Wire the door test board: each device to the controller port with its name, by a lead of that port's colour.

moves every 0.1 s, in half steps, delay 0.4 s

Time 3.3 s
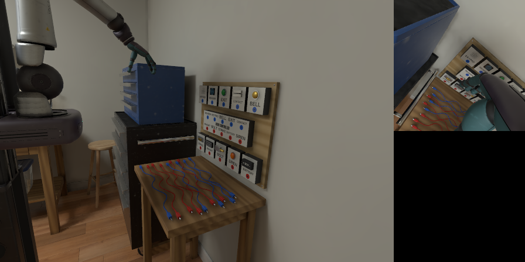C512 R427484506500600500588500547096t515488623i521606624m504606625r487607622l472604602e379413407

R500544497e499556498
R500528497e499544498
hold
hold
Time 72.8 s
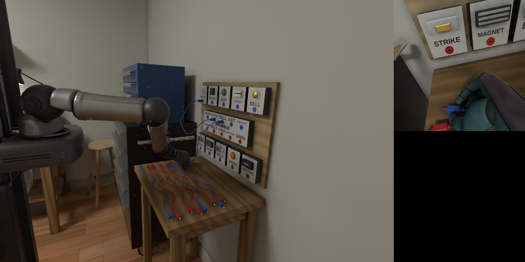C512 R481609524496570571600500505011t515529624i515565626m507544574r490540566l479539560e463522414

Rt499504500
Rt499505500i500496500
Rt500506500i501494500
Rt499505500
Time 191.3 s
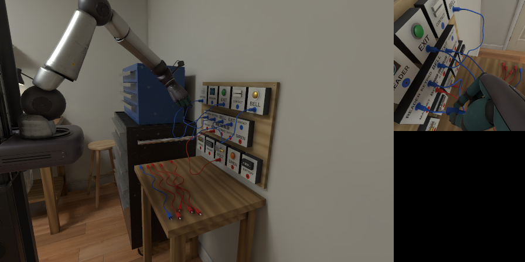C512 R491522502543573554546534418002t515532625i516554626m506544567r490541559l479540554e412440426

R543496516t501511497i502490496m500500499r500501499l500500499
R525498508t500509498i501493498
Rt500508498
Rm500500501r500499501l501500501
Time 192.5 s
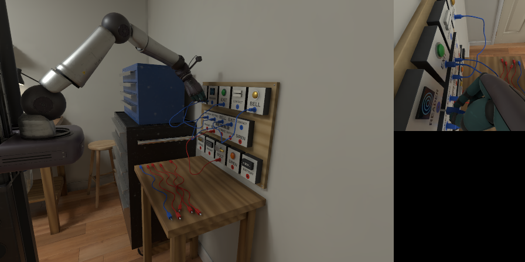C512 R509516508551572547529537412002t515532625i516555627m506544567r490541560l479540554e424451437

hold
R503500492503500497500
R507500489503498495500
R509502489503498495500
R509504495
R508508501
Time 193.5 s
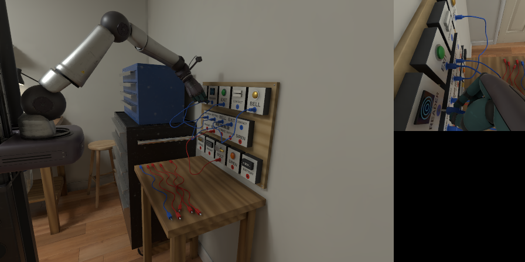C512 R511517507552570548530538413002t515532625i516555627m506544567r490541560l479540554e425451436

hold
R502498499
Rt502507498i502491497
Rt502508498i502490497
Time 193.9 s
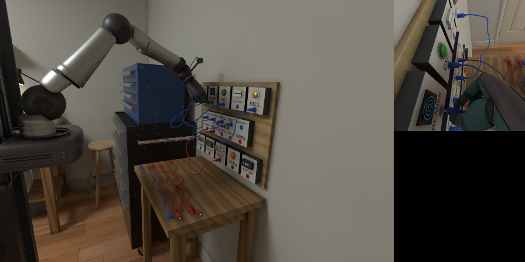C512 R512518508552570548530538413002t515532625i516555627m506544567r490541560l479540554e426452437

Rt502509498i502489497m500500499
Rt501511497i501489496m500500498r500501498l500500499
Ri502488496m500500497l500501498
Rt502513497i502488496r500501497
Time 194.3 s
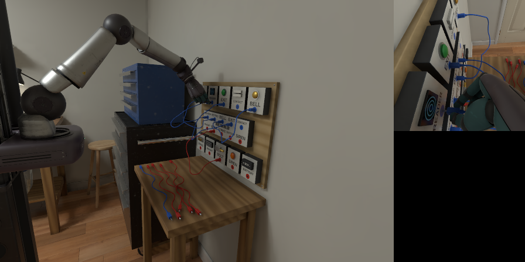C512 R513518508552570548530538413002t515532625i516555626m506544567r490541560l479540554e426452437

Rt502514496i502490496m500501498l500501498
Rm500501498r500501498
Ri501491497
hold
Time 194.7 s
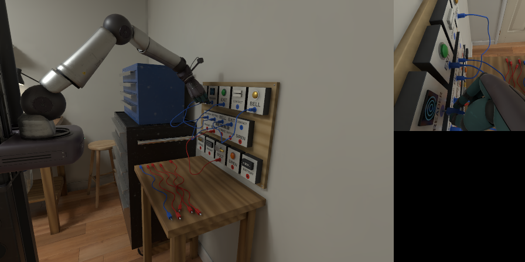C512 R513518508552570548530538412002t515531625i517552626m507544565r490542558l478541553e426452437

R502498499t503522493i502486494m500500501
R504496502t504530489i504478490
R507496505t505532487i505476488
R509496508m500500499
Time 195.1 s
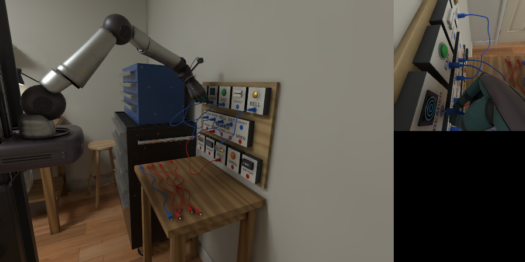C512 R513518508552570548530538412003t515530625i517552626m507545563r490543556l478542551e426452437

R511496509t504529488i505473486
R511496509t504527489
R513496510
R515498511
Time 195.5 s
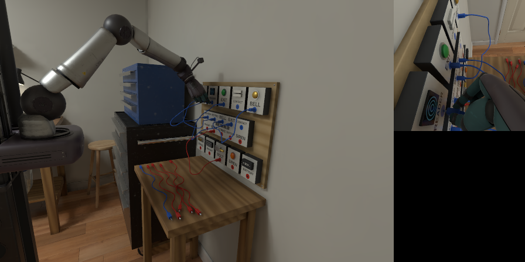C512 R513518509552570548530538412001t515533625i516554626m506545564r490543556l478542551e426453438

R516498510
R512498508502500499500t506525491
hold
hold
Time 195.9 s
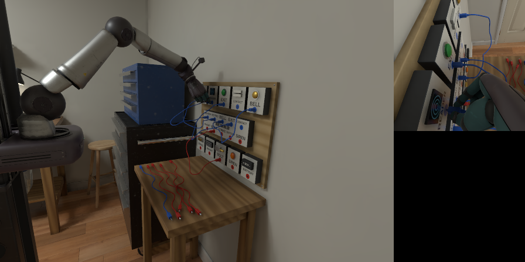C512 R514518510552571548530537412000t514535624i516555626m507545563r490543556l478542551e427455439

hold
R503498500t504513496i503482494
R496498495500500500500t500501500i500498500
R485496486500502500500t500498500i500502500
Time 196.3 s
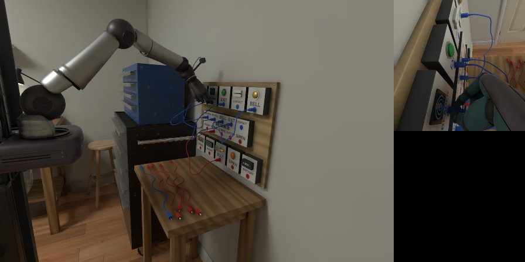C512 R515518510552571548530537412000t513536624i516556627m507545563r490543556l478542551e428456440

R472496477500504500500t500496500i499503500
R451496458500508500500t501491499i499510498m500499502r500499502l500499501
R435498440499514498500t501491499i498510498m500498504
R424508420496522498500t501495500i499506499m500499508r500498506l501498505
R421522407493530498500t501501500i499501500m500501505r500499504l501499504
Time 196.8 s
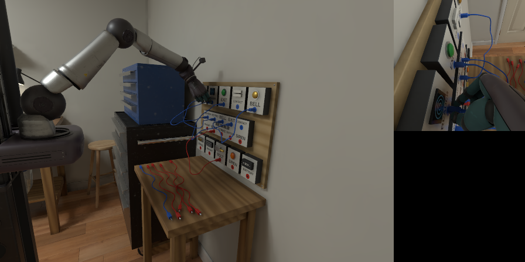C512 R514518510552571548529537412003t513533625i516558627m507545563r490543556l478542551e427454439

R420534397493536498500i500498500m500500504e449464480
R423544392492540497500m500500502r500500502l500500502e456470488
R429552390492542497500m500500502r500500502
R436560389490544498500m500500502l500500502
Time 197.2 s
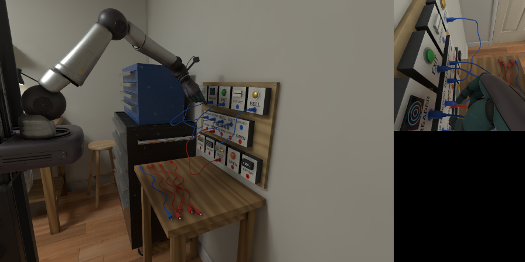C512 R504518500557571542522536410015t514525624i515567626m507543568r490541560l478540554e419446433

R443566391492544499500m500500502r500500502
R449574391490544501500m499500502r500500502l500500502
R453578393492542499500m499500502
R457582395490542501500r500499501
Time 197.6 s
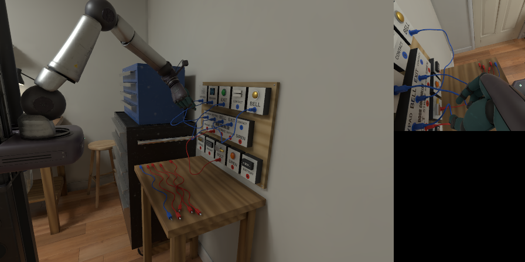C512 R494524485565571528505533406011t515528624i515565625m507544571r490541563l478540557e414442431

R463584395491542502500m500500501r500499501
R466588395491544502500
R470590397491544502500
R471592398491544502500
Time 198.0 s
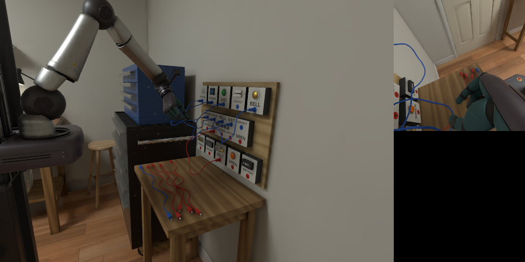C512 R484538465570571506480528406011t515528624i515565625m506544574r490541565l478539559e413442432

R475592400491542502500
R478594400491544502500
R481596401493544504500
R485598402491546505500
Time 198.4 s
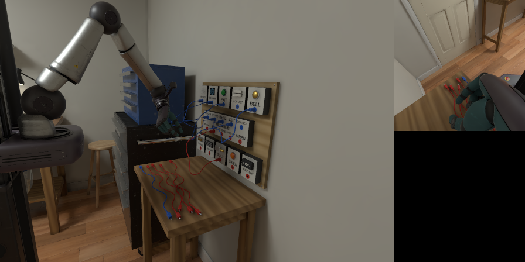C512 R479552448568572486458523412011t515528624i515565625m506543574r490540566l478540559e420447435

R489598407491548505500
R492594414491548505500
R499590425492548507500
R505584435492548507500
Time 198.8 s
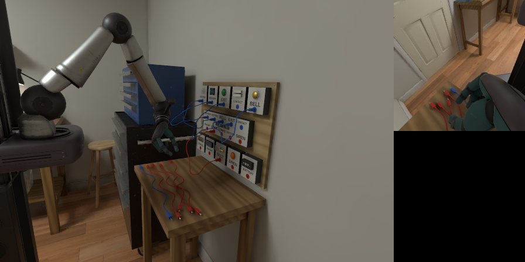C512 R475568432561572467437518424011t515528624i515565625m506543574r490540566l478540559e430456437

R514576449494548508500
R521568463494548508500
R531556481495548507500
R540546500497548508500
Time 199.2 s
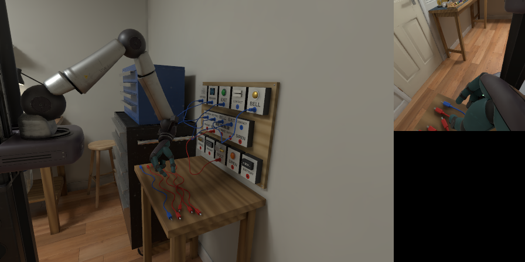C512 R474583418547571448419513443011t515528624i515565625m506543574r490540566l478540559e442469437

R548536517497546508500e552602469
R552528530497546508500e550608460
R551522532497540508500e543608461
R547520531498536507500
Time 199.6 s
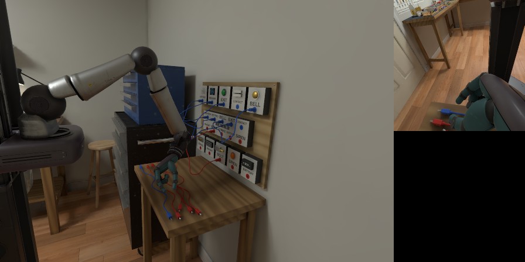C512 R477594412528571435406507467011t515528624i515565625m506543574r490540566l478540559e452484434

R537526518498526504500
R525530505500518503500
R514524498498510501500e507550486
hold
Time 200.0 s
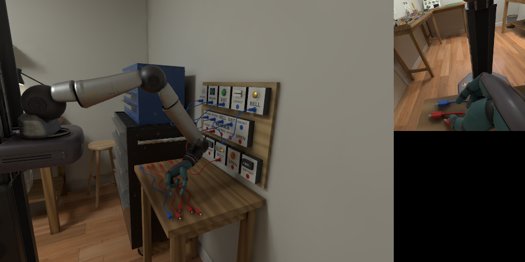C512 R485599416508570429400502491011t515528624i515565625m506543574r490540566l478540559e459501428

hold
hold
hold
hold
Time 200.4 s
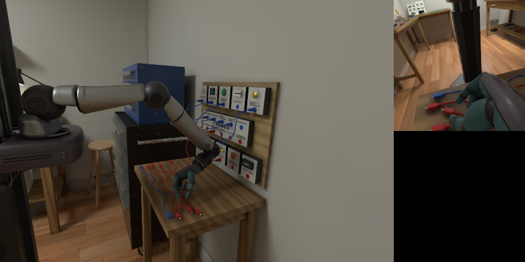C512 R489603418499570428400500502011t515528624i515565625m506543574r490540566l478540559e461510426

hold
R497500500
R498500501
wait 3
R492506481502498499500
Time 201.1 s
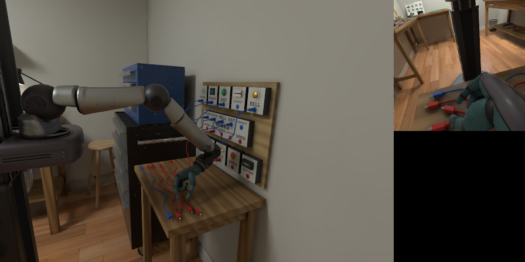C512 R489603418499569428400500502011t515528624i515565625m506543574r490540566l478540559e461511426

R489514465
R490524464
R492528475500498500500
R494528490
R495522494
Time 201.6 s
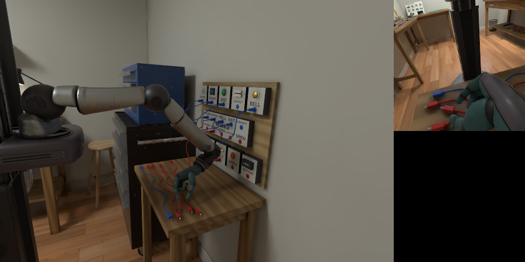C512 R488604417499570428400500501011t515528624i515565625m506543574r490540566l478540559e461510425

R496514498
hold
hold
Ri500499500
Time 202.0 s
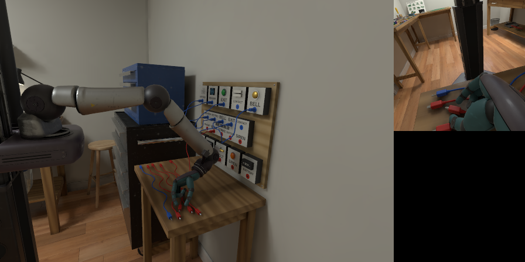C512 R487608413500570428400500500011t515529624i515565625m506543574r490540566l478540559e461512424

Rt500505499i501494498m500500499r500500499
Rt500510498i501489497m500500497r500500497l501500497
Rt501516495i502484494
Rt501516495i502485495m500500497r500500497
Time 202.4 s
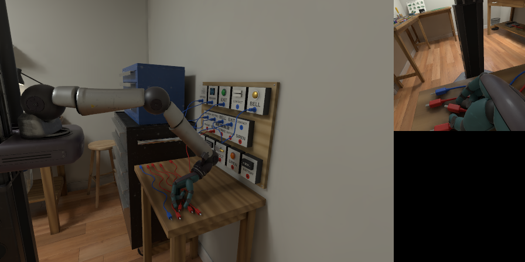C512 R487610413500570428400500500010t516529624i515565625m506543574r490540566l478540559e461513424

Rt500509498i501492498m500500497r500500497l501501498
Rt499503500i500497500m500500497l501501498
R496488495500498500500t500502499m500500497r500500497l500500498
R497470490500494497500m500500497r500500497l500500498
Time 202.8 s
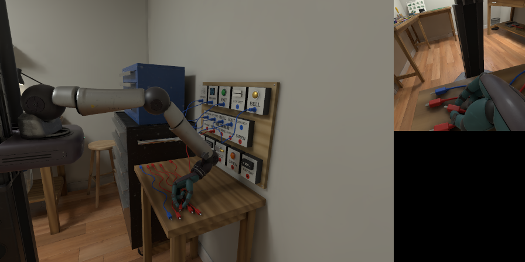C512 R487610413500570428400500500000t516536623i516558623m506544571r490540563l479540556e461513424

R493458480502486496500t500506498i501493498m500500497l500500498
R490456469502476493500m500500497r500501498l500501498
R486466462501466492500m500500497l500501498
R485476458502458490500m500501498r499501498
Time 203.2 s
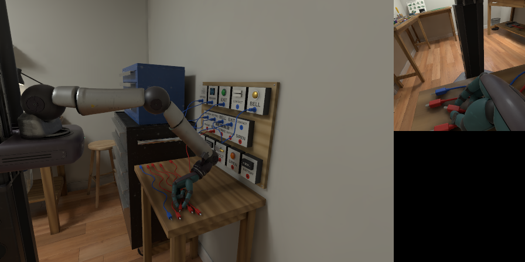C512 R487608412501570428400500499001t516535623i516558624m506544567r490540560l479540554e461511424

R487480461504454489500t501506499m500501498r499501499l500501499
R491482465504452489500
R495478475507452489500t501507498r500502499e474430512
R498476489507452489500t501506498
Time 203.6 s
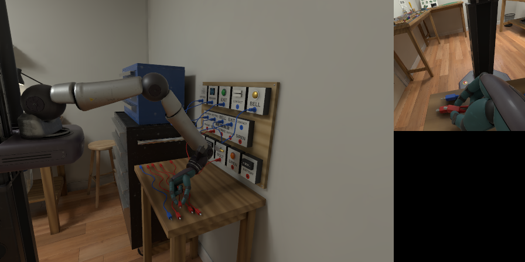C512 R486603407516570430402505483001t515535623i516558624m506544564r490541557l478541552e460498423

R503470500508452491500t501507498
R508468509508452491500
R513466518508452491500
R518464527508452491500
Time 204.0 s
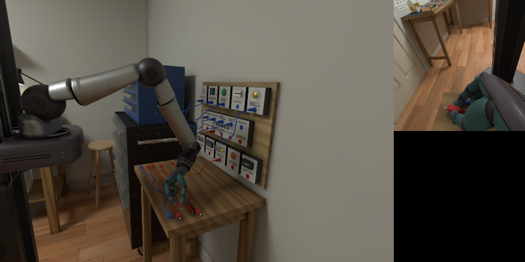C512 R486600403538570439410512458001t516535623i516558624m506545563r490542556l478542551e456486424

R521462534509452492500
R527460540509452492500
R529460546510452494500
R533460551510450494500
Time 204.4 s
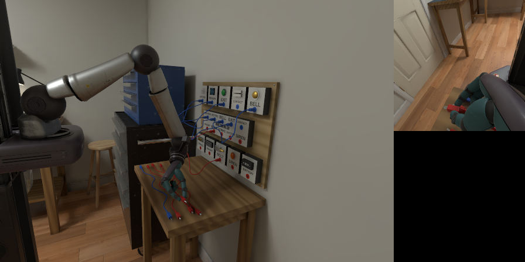C512 R489594406556570455426518436001t516535623i516558624m506545563r490543556l478542551e450476427

R537460555512450495500
R539460558512450495500
R542460561512452495500
R543462563513452497500
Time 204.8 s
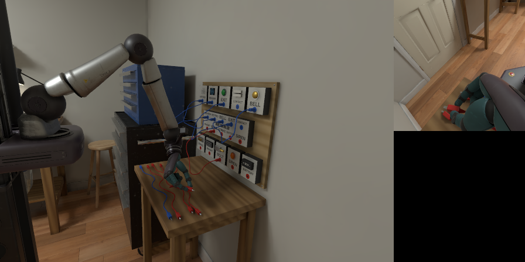C512 R494588414568569476446525419001t516535623i516558624m506545563r490543556l478542551e445468428

R547464565511452498500
R549466563513450500500
R552468564513450500500
R553472562513450500500
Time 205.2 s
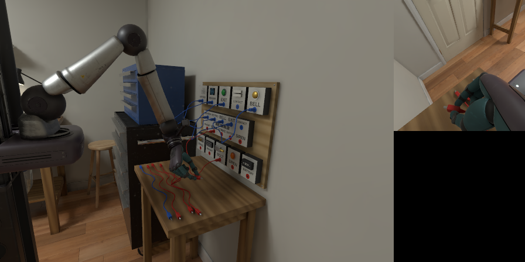C512 R501582425573568500470532410001t516535623i516558624m506545563r490543556l478542551e440461427

R555478561513452500500
R555488561511452501500i501492498
R556502560513452502500t501509497i502490497
R557518557513450502500t500507498i501492498
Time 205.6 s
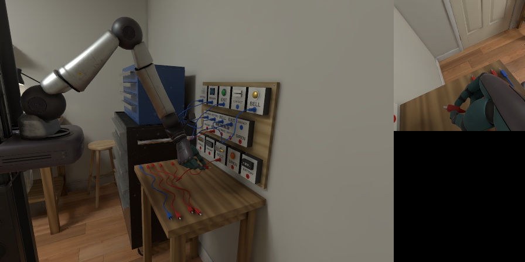C512 R510577437570567524496538408001t516535623i516558624m506545563r490543556l478542551e438458424

R558536556511452504500t501509497i502491496
R560554551511454504500t501511497i502489496
R563560549510462505500t501513496i502487495
R565556545508470503500t501515495i502485494
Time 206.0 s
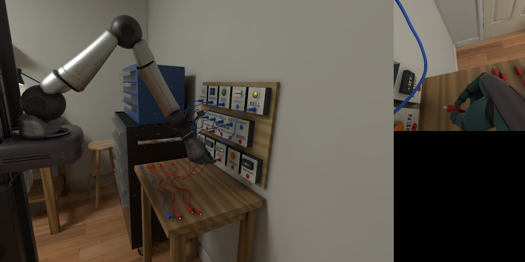C512 R519577447560566546520544412001t516535623i516557625m506545563r490543556l478542551e440459421

R561542537504480502500t502517494i503483493
R550526531i503483493
R537514521t502517494
Rt502514495i501485494
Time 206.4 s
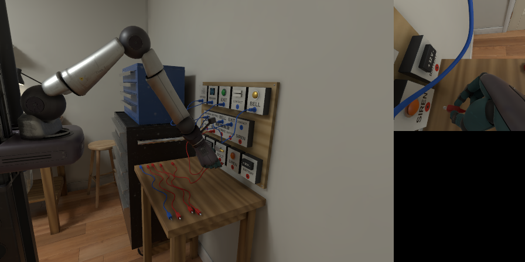C512 R528585456545564562538549422000t516536623i516557624m506545563r490543556l478542551e448469419

Rt501508497i501491497
Rt501506498i501493498
hold
hold
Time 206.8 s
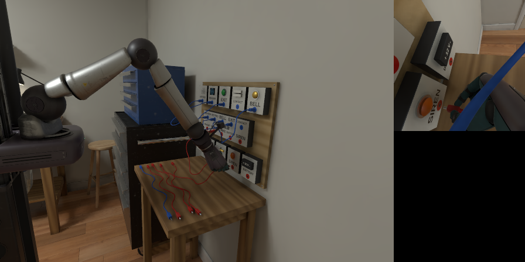C512 R535589461542564564541550424000t516536624i516557624m506545563r490543556l478542551e452475420

R500504503503506497500
R501506504505512493500e496508535
R502508506
R505506506
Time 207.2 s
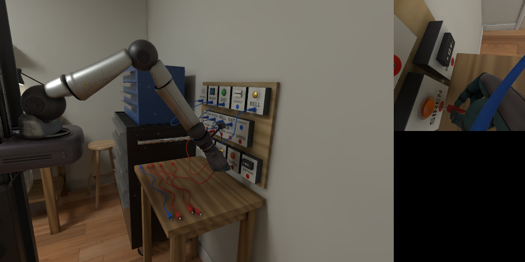C512 R536589461542564564541550424001t516535623i516558625m506545563r490543556l478542551e452476420

R507506505502504499500
R508506503
R505504503
R504500505
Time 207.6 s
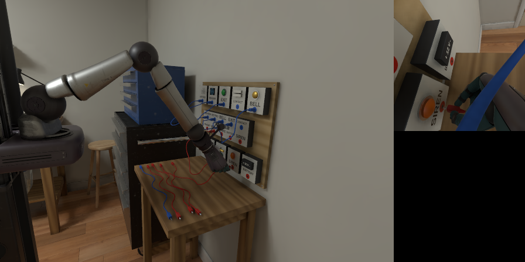C512 R537590462547561563539550423001t516535623i516558625m506545563r490543556l478542551e452477424

Rt501508498i501491497
Rt502510497i502489496
Rt502512496i502487495
Rt503513496i503485494
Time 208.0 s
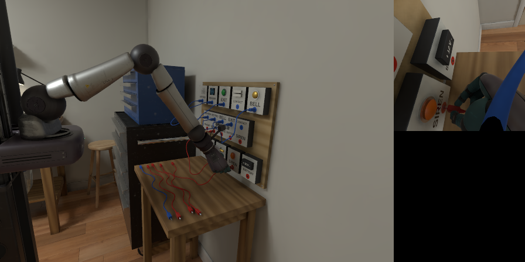C512 R538591462548561563538550422001t516535623i516558625m506545563r490543556l478542551e452478424

Rt503515495i503484494
Rt503517494i503482493
R503496503t503521492i503479490
R505496509i504478490
R508494512t504522491i504477489
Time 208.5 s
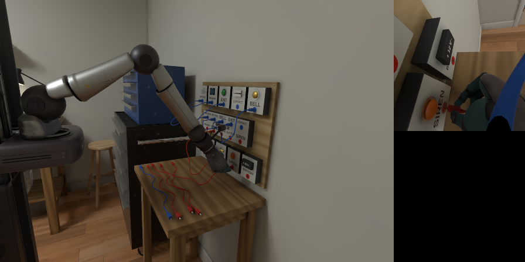C512 R538591463548561563538550422000t516536623i516557624m506545563r490543556l478542551e452479424

R511494516
R511494516
R514496517i504478490
R516496518
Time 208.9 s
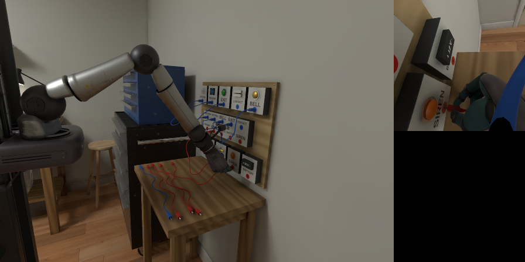C512 R538591463548561563538550422000t515536623i518557625m506545563r490543556l478542551e452479424

R516498518
Rt504522491
R511498516
hold
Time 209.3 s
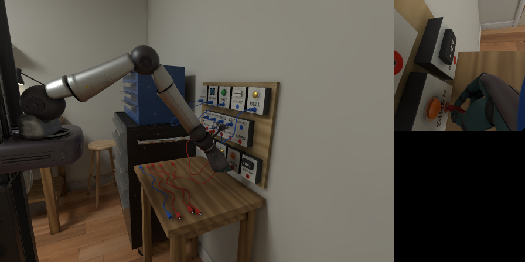C512 R539591463548562562537550422000t514536623i516557624m506545563r490543556l478542551e453480424

hold
hold
R505500506t503511497i501488496
R500500497503500500500t501500500i500499500
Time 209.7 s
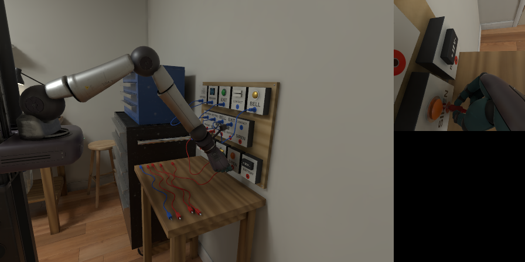C512 R539591464548562562537550422000t511538623i517558625m506545563r490543556l478542551e453480424

R495502494501498502500t500498500i500502500
R488504492501496502500t500496500i500504500
R484504490500494500500t500497500
R480502488500494500500i500502500
R480502488500494500500
